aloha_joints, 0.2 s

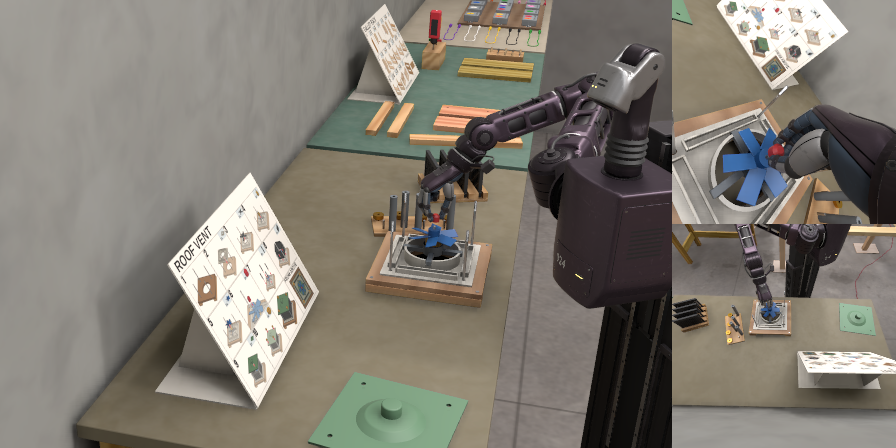R joints 69 143 -90 133 99 -34 -7, 184 -443 145, -2 3 -100, 99 -13 -2, 9, tips 14 28 104, 19 52 107, 4 48 105, -8 34 56, -18 33 50. Torso joints 673. Base. Camera 920 1179 951, -27 -86 -43, -96 29 2
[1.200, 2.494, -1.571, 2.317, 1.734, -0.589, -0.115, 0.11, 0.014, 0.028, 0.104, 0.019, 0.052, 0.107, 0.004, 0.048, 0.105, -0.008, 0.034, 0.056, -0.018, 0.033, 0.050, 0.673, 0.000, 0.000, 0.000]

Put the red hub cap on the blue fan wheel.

[1.199, 2.483, -1.594, 2.310, 1.721, -0.579, -0.114, 0.00, 0.016, 0.043, 0.100, 0.018, 0.042, 0.104, 0.004, 0.044, 0.103, -0.008, 0.034, 0.056, -0.018, 0.033, 0.050, 0.673, 0.000, 0.000, 0.000]
